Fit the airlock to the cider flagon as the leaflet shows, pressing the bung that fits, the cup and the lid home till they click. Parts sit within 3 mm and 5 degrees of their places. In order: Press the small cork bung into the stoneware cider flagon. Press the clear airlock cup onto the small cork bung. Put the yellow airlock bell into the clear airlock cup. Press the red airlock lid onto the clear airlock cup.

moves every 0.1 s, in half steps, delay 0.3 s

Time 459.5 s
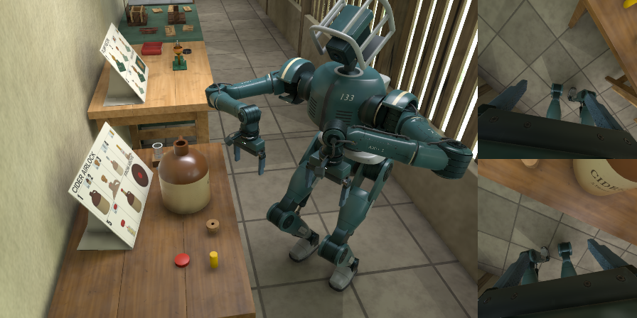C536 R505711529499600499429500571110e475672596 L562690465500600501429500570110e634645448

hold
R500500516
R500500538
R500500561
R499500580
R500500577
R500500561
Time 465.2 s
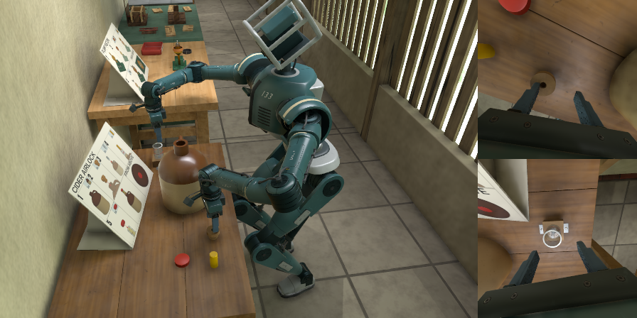C536 R409719595500600500468500595072e448673659 L474744487500600498467501594061e527667441

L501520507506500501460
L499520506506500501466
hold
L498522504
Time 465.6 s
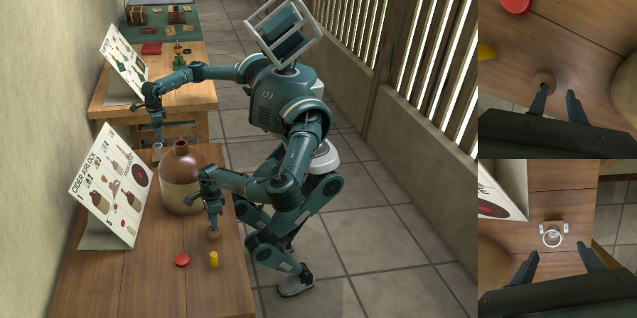C536 R409719595500600500468500595072e448673659 L474744487501600497467503594026e527667441

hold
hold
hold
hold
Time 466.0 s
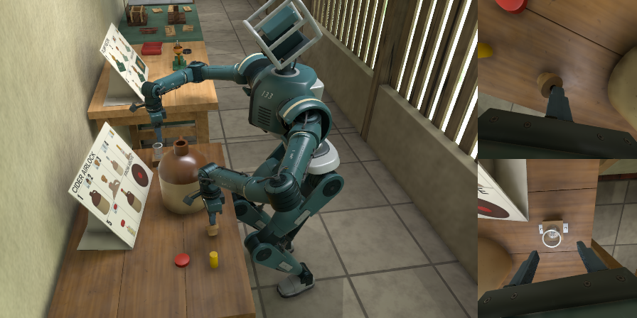C536 R409719596500600500468500595072e448673659 L473744489500600500468500595000e526667441

L503488490497500500540
L503456490497500500540
L499428498501500502540e509464495
Re500492500 L500420500500500500540
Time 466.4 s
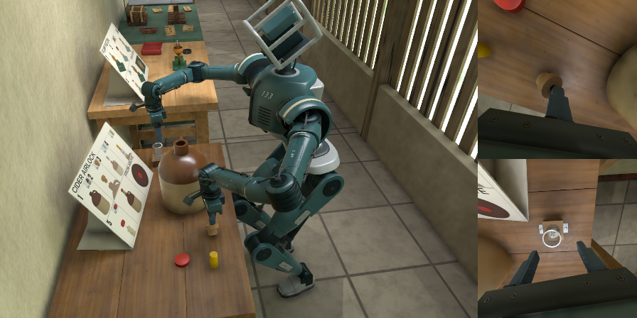C536 R408719595500600500468500595072e448673659 L474743488501600500467500594003e527667441

L502422499500500500540
L500430500500500500540
L500458500
hold
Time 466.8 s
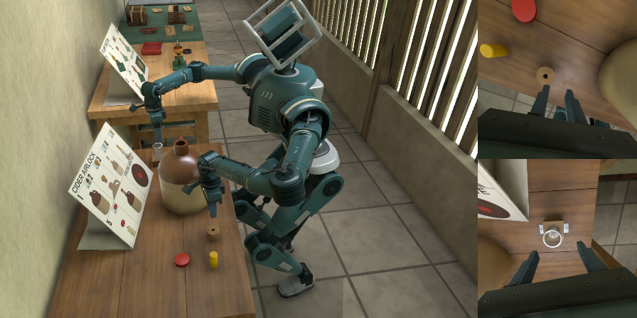C536 R408718595500600500468500595072e447672659 L474727488500600500467500594039e529659440

hold
hold
L501520492
L501542482
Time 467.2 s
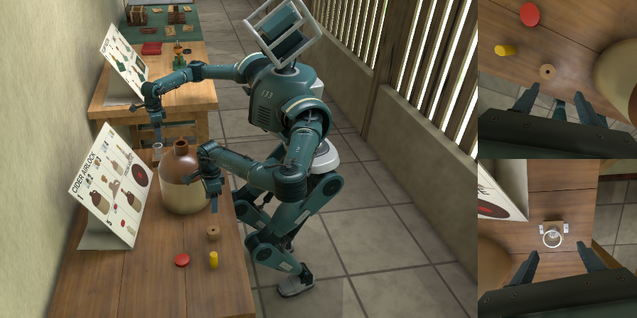C536 R408719595500600500468500595072e448672659 L474721488500600500467500594070e530657440

L503560472
L504568469
L503562475
L503546485
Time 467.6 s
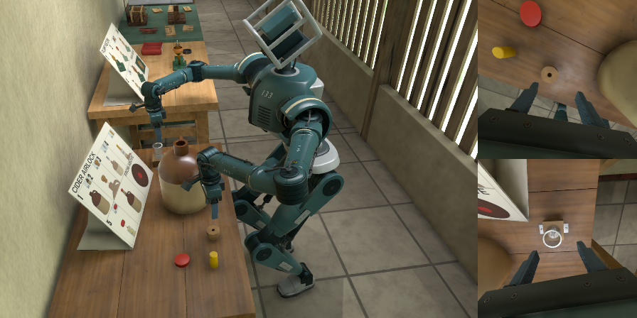C536 R408719595500600500468500595072e448672659 L474729485500600500467500594070e532660439

L502524493
hold
hold
hold
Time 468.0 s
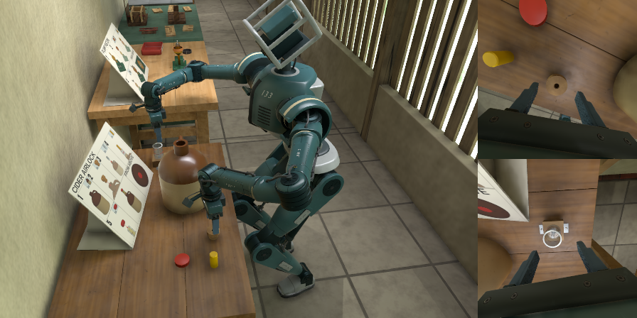C536 R408719595500600500468500595072e448672659 L475739481500600500467500594070e533664439

L499518498
L499534498500500500490
L500534500
L500526500
hold
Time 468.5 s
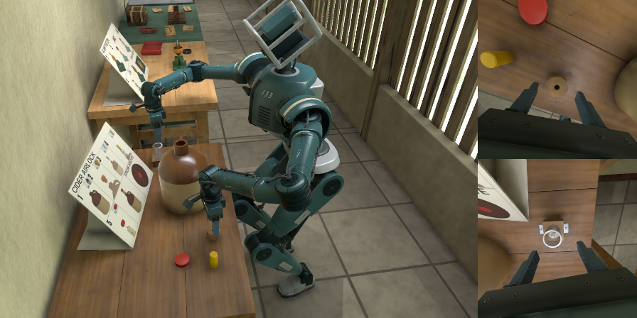C536 R408719595500600500468500595072e448672659 L474742480500600500467500594069e533665439

L501504502
hold
L500500500500500500460
L500500500500500500460
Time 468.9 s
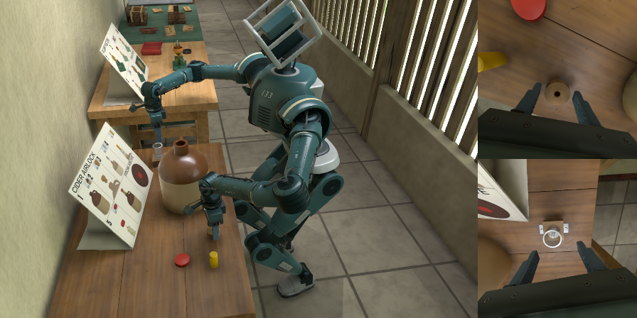C536 R408719595500600500468500595072e448672659 L474746480500600500467500595060e532667440

L500500500500500500460
L500500500500500500460
L500500500500500500490
L500500500500500500490
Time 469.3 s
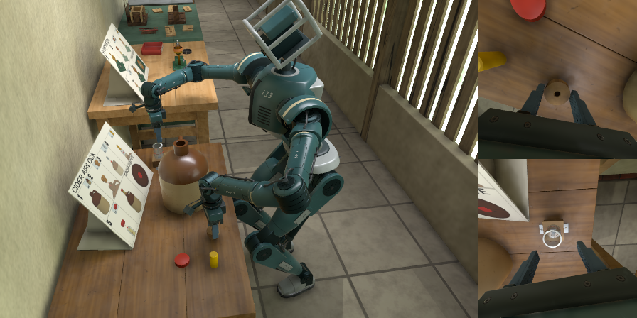C536 R408719595500600500468500595072e448672659 L474746481500600500467500595045e532667440

L500500500500500500490
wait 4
L498478501
L498450504
L497424512
L493406521
L490398529e481462502
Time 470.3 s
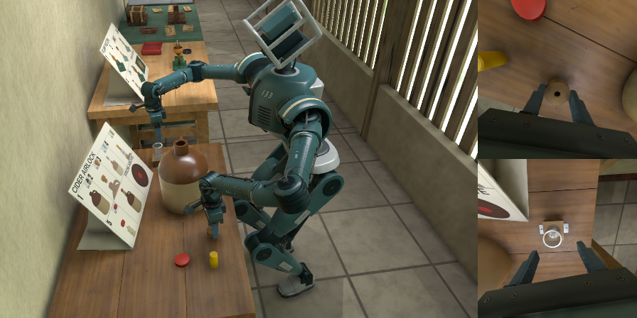C536 R408719595500600500468500595072e448672659 L474743481500600500467500594045e533665439

L488398533e473460508
L485400535e466462512
L483404536e463462514
L479406542e458460518
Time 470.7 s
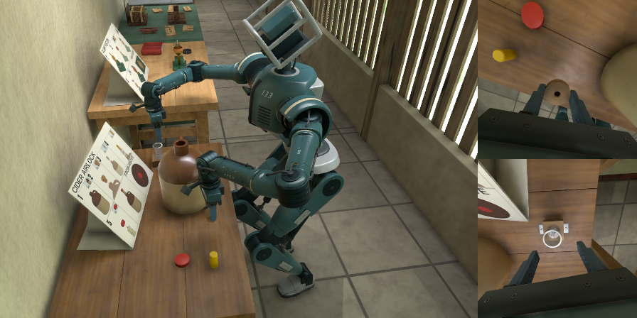C536 R408719595500600500468500595072e448672659 L473723486500600500467500595045e530657440

L478408546e455458523
L474408548e450454530
L470410552e446452535
L466418557e442454543
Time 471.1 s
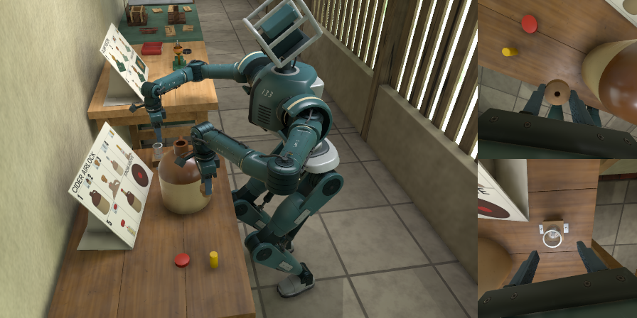C536 R408719595500600500468500595072e448672659 L469702494500600500467500595045e521649443

L460424562e440456550
L455434569e436460558
L452442574e437462565
L447454578e437466572
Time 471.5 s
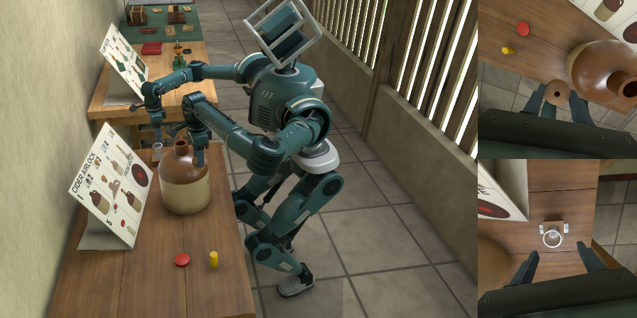C536 R408719595500600500468500595072e448672659 L462683506500600500467500595045e509639453

L448464577e444470575
L455472566e454478567
L469482550
L483492526
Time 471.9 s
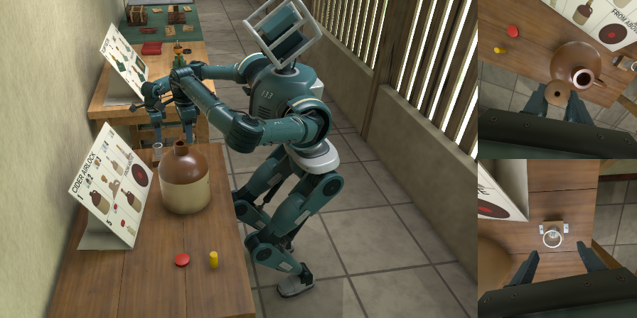C536 R408719595500600500468500595072e448672659 L451671522501600500468500595045e496631468

hold
L499500498500498500500
hold
hold
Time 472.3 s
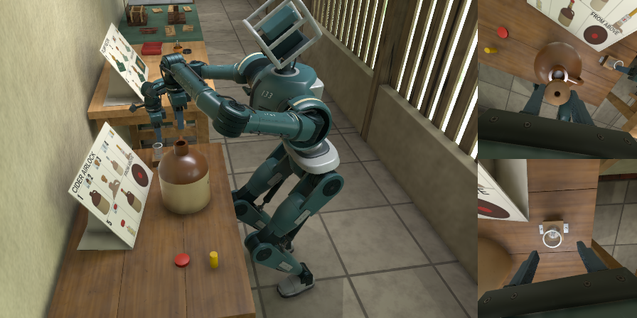C536 R408719595500600500468500595072e448672659 L445667531500600500467500595045e492629475

R494520489 L500522500
R488542479 L498542501
R489558483 L497552500
R495560494500500500484 L499546498
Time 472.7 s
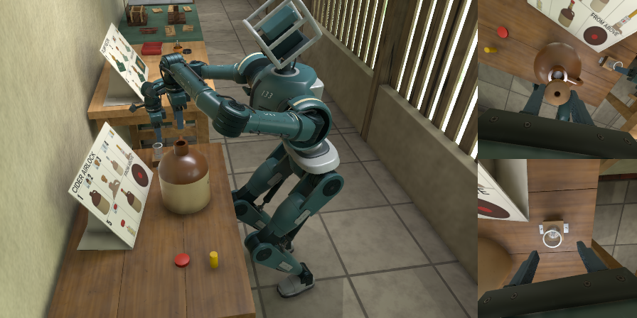C536 R408719595500600500468500595072e447673658 L445668531500600500467500594045e491630475

R500548500 L500534500
R502532499 L500524500
R500516500 L500520500
R500506500 L500516500
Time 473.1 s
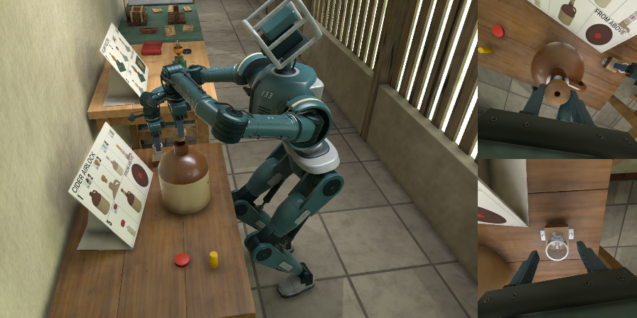C536 R406731592500600500468500595065e447677656 L445678531500600500467500594045e490635473

hold
hold
hold
hold
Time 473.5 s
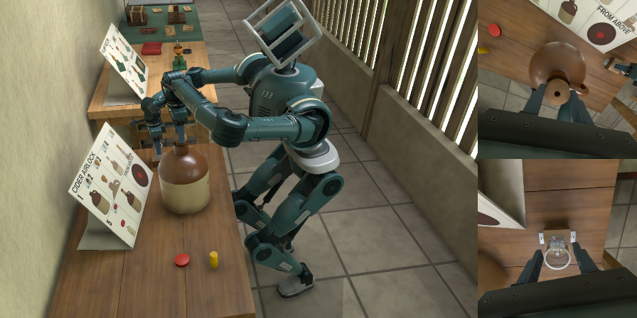C536 R407734592500600500468500595056e447678655 L445682531500600500467500594045e490637473

hold
hold
L503500500
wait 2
R500500500500500500460 L503506500
R500500500500500500460 L503514500
R500500500500500500460 L503520500
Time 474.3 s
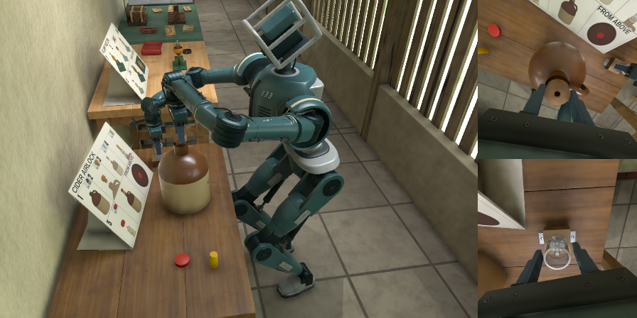C536 R407734592500600500468500595056e447678656 L445682531500600500467500594045e490636473

R500500500500500500460 L503518500500502497510
R500498500500500500490 L503512500
R500498500500500500490 L501506502500500500500
R500500500500500500490
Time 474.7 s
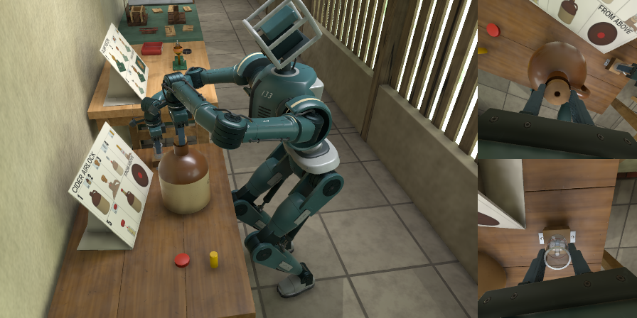C536 R407734592500600500468500595041e447678656 L445684531500600500467500594045e490638472

L499498498
L499486498
L500476500e504482505
L501480502
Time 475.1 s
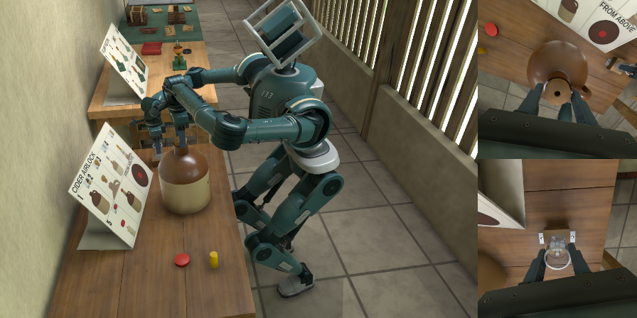C536 R407734592500600500468500595040e447678656 L445685531500600500467500594055e490638472

L500488500
L500494500
hold
hold
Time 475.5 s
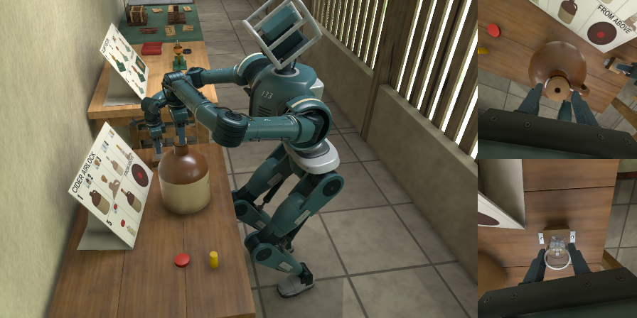C536 R407734592500600500468500595040e447678656 L445682531500600500467500594055e491636473

L500500500500500500474
hold
hold
hold
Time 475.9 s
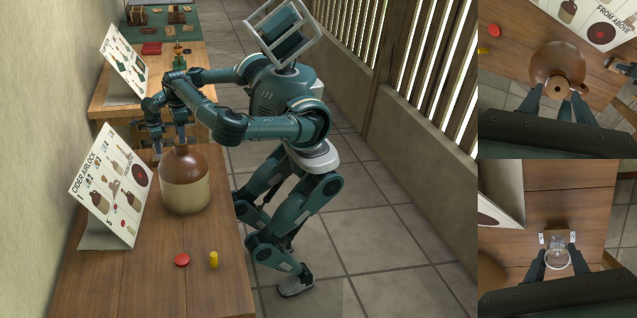C536 R407734592500600500468500595040e447678656 L445681531500600500467500594054e491636473

hold
hold
L500502500
L500510500
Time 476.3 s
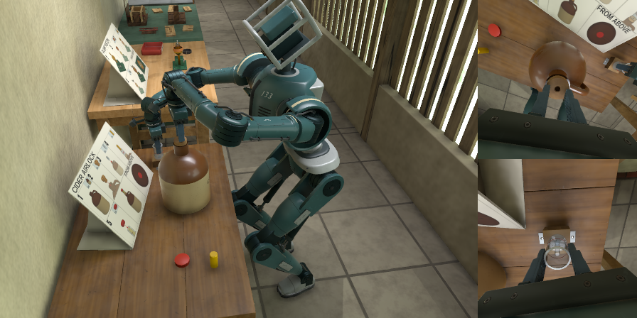C536 R407734592500600500468500595040e447678656 L445681531500600500467500594029e491636473

L500518500
L500522500
L500526500
L499532498
L499536498
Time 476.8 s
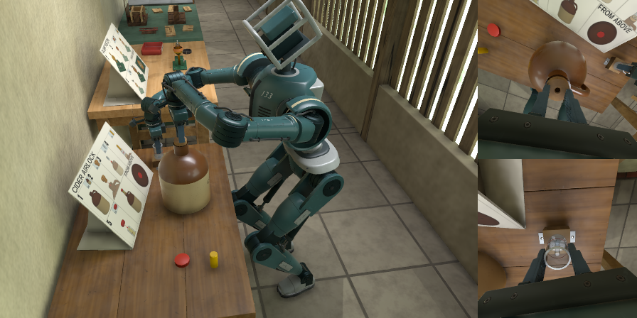C536 R407734592500600500468500595040e447678656 L445682531499600500467500594029e490636472

L499538498
hold
hold
hold
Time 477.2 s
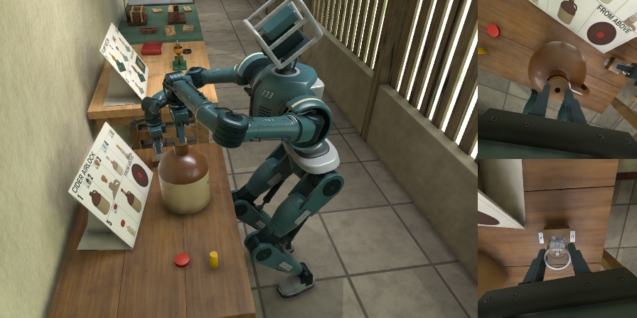C536 R407734593500600500468500595040e447678656 L445683531499600500467500594029e490637472

hold
R498500497
hold
R496502498
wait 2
R499482498 L499522498
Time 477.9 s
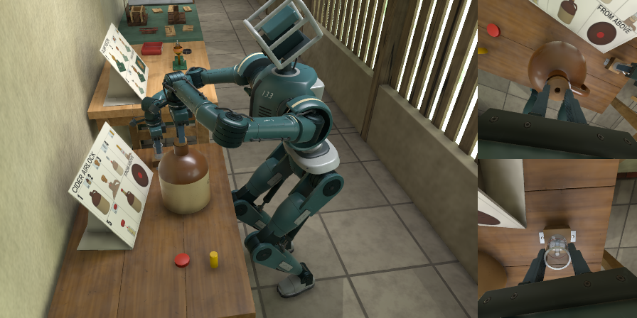C536 R407734592500600500468500595040e447678655 L445683531499600500467500594028e490637472

R499458498 L499504498
R502436493 L500484497
R510420484 L502462493500500500521
R519414469 L512446467
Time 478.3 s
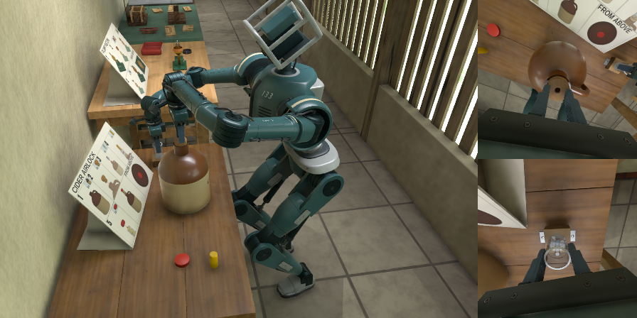C536 R406730592500600500468500595040e447677656 L445683531500600500467500594029e490637473

R528414458 L521446440e540474461
R531416450 L529470418
R535418447e480448462 L536496410
R536422446e481422464 L536518410
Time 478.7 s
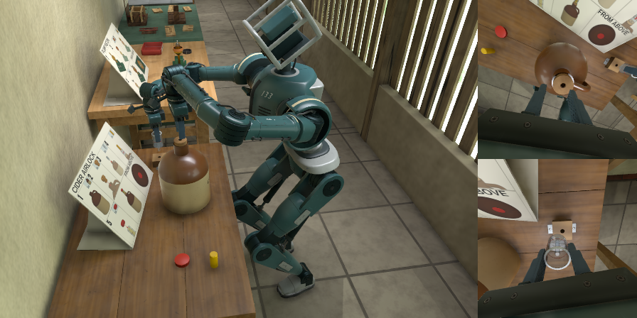C536 R410712586500600500468500595040e444670652 L448673524500600500467500594050e495633468

R537420443e487412462 L536532410
R537422443e492420458 L534544411
R537424443e496430453 L533550416
R537424440e501424446 L531554420
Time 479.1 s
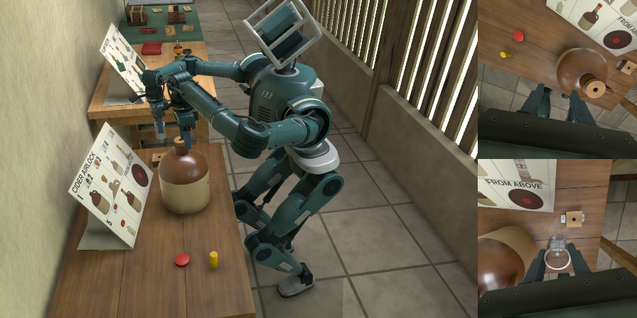C536 R418694574500600500468500595040e440656644 L455675505500600500467500594050e508637454

R538428439e505432445 L529560424
R540430438500500500500e511432443 L528564426
R540434438e514438438 L528566429
R542434434e516448434 L527568430
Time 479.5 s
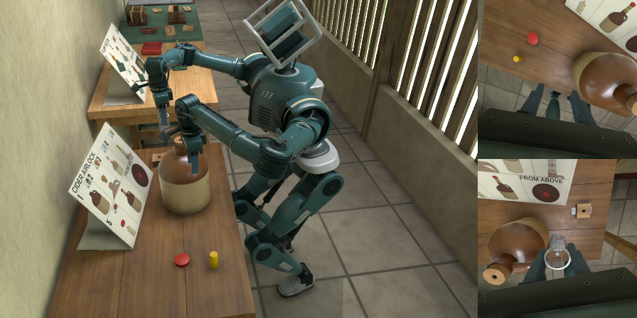C536 R426677561500600500468500595040e440640632 L462687487500600500467500594050e522645444

R544440430e524444430 L527570430
R544452424e528450426 L525572435
R546462423e527466425 L524574437
R542476434 L524580437
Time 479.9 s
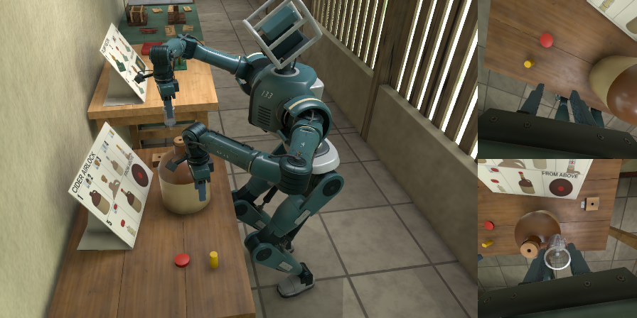C536 R436663546500600500468500595040e444627618 L468702472500600500467500594050e535652439

R531488452 L522578441500500503500
R516496475 L522582444
R504500492 L520578451
L515568465
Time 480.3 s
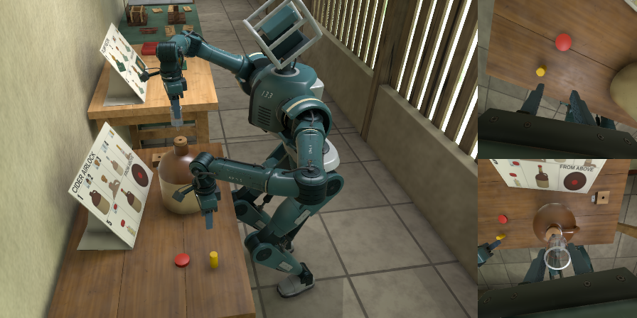C536 R444657532500600500468500595040e449622604 L473719458500600500467500594050e545658437

L510552477
R500500500 L504528489
L500508497
hold
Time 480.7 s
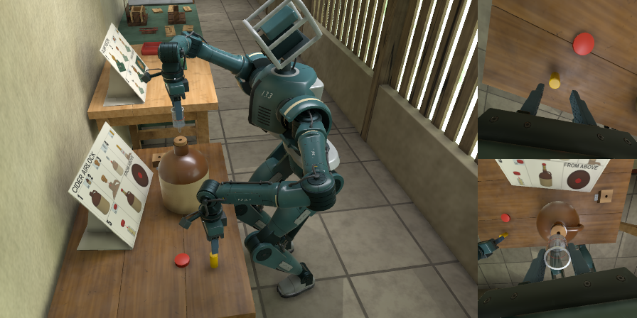C536 R445657531500600500468500595040e449622604 L477734450499600500467500594050e549662437

hold
hold
hold
R501500502
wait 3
R497520502 L500516500
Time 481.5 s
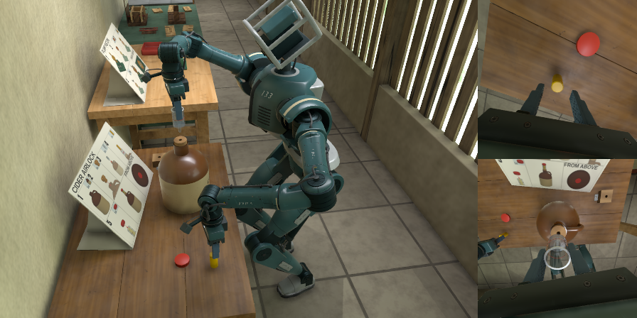C536 R445657531500600500468500595040e449622604 L477735450499600500467500594050e549662437

R497540505 L500530500500500500490
R497542505 L500530500
R498532501 L500522500
R500522500
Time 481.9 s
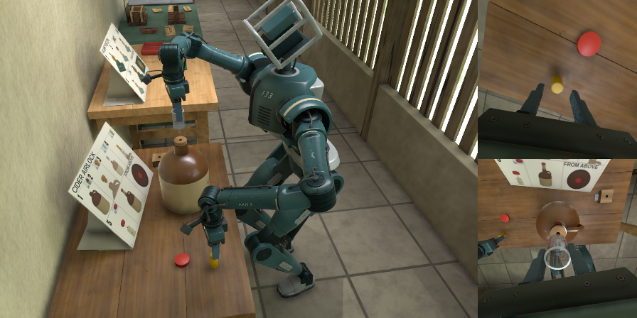C536 R444661532500600500468500595040e448624605 L477738450499600500467500594044e548663437

R500518500
R500512500
L500500500
hold
